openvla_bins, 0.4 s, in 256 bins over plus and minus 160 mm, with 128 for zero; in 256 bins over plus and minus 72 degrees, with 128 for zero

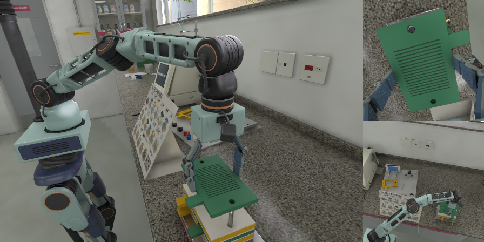R 81 136 476, 5 91 42, -94 18 -28, 109. Base. Camera 498, -7 -91 -41

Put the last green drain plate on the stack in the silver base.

131 164 144 128 128 128 182 128 128 128
